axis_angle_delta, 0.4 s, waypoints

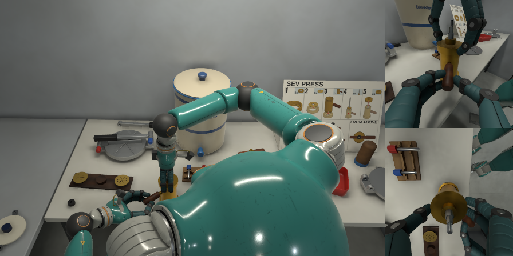R 357 28 119, -1 1 -100, -87 49 1, 60, tips 0 -40 145, 12 37 146, -12 37 146. L 342 113 78, 18 -92 -35, -98 -19 -1, 12, tips 0 15 144, 12 -14 146, -12 -13 146. Base. Camera -262 311 906, 66 -40 -64, -51 -86 1

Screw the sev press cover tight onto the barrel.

right position: -0.1 -0.1 0.0; rotation: -0.02 0.01 -1.00 50.0; gripper: 4.5; thumb: 0.0 1.7 -0.3; index: 0.0 -1.1 -0.2; middle: 0.0 -1.3 -0.2
left position: 0.0 0.0 0.0; gripper: 0.0; thumb: 0.0 -1.2 -0.5; index: 0.0 0.8 -0.3; middle: 0.0 1.1 -0.5
base: 0.0 0.0 0.0
